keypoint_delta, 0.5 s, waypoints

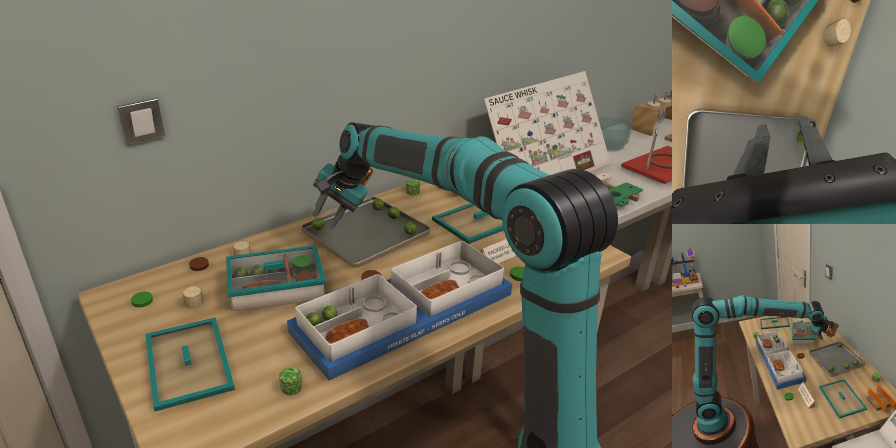R -52 713 1242, -40 89 20, -80 -45 39, 37. Base. Camera 812, -2 51 86, 100 4 0

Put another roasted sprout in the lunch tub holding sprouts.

R485532572510498517529497542 B500500500
